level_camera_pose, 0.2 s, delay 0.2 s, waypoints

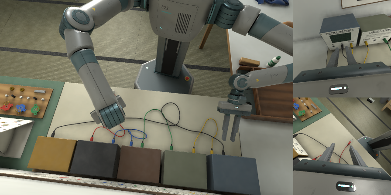R -185 758 307, -30 82 49, 82 -4 57, 64. L 380 814 162, -9 57 -82, -99 0 11, 28. Camera 925, 1 91 41, 100 -1 0
R454689327470582549582496557064 L595703291491557418401500511028

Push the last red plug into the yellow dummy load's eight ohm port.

R457692333482576562596498530064 L595703291491557419401500511028
